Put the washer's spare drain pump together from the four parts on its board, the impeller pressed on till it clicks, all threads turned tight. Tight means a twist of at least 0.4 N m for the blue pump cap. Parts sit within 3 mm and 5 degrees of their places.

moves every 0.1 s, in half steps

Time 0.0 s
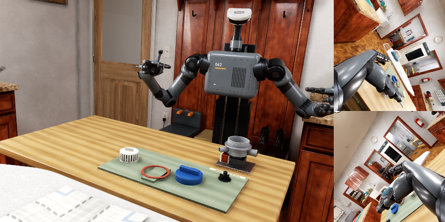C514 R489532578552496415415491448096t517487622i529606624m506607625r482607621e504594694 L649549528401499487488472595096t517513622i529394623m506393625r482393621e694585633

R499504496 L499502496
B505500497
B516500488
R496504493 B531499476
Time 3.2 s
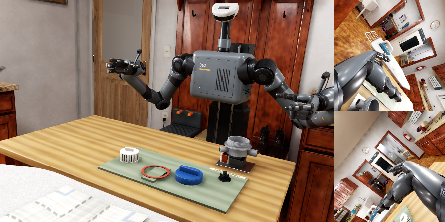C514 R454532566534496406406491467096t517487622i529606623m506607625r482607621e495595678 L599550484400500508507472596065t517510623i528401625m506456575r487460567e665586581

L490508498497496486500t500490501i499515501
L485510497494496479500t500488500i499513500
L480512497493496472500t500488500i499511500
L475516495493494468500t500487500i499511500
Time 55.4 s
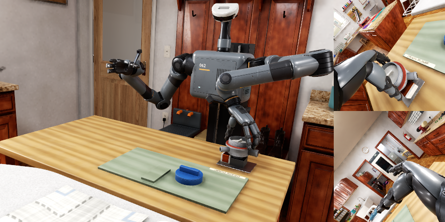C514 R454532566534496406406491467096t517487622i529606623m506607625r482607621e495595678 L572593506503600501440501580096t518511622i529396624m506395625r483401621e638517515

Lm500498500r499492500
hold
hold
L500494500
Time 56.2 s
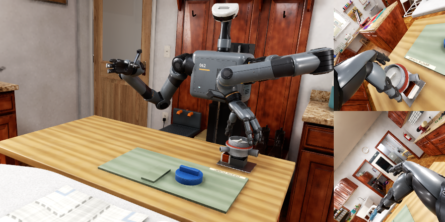C514 R454532566534496406406491467096t517487622i529606623m506607625r482607621e495595678 L572587506503600501440501580096t517513622i529394623m506393625r482393621e639515516

L501460502
L501476502
hold
hold
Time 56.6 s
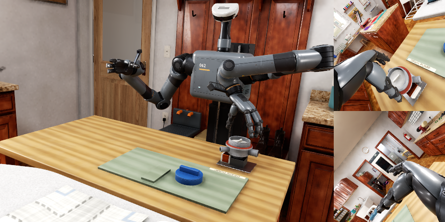C514 R454532566534496406406491467096t517487622i529606623m506607625r482607621e495595678 L573581506503600500440502580096t517513622i529394623m506393625r482393621e641513517

hold
hold
L490498494495504503500
L478492484492510506500e496486502
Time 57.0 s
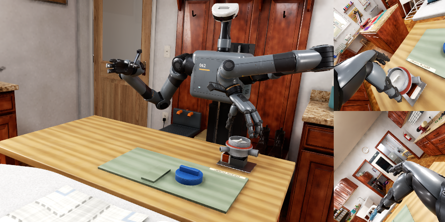C514 R454532566534496406406491467096t517487622i529606623m506607625r482607621e495595678 L572581506502600499441502580096t517513622i529394623m506393625r482393621e640513517

L465488475488518511500
L456486466484522513500
L449488461481524512500
L445490458480526510500
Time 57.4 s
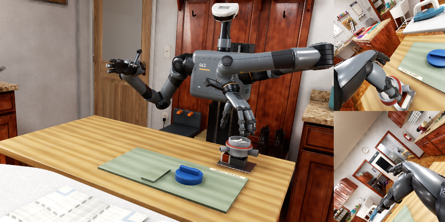C514 R454532566534496406406491467096t517487622i529606623m506607625r482607621e495595678 L562578498494599489453507588096t517513622i529394623m506393625r482393621e639511517

L440496457479528511500
L438504453479530511500
L437512451479530508500
L437518451479530506500
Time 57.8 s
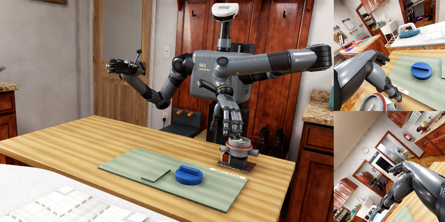C514 R454532566534496406406491467096t517487622i529606623m506607625r482607621e495595678 L548578488483596477473518594096t517513622i529394623m506393625r482393621e635513514

L434526450478530505500
L433532449479530502500
L437536451480528501500
L444536457482524500500e467516488
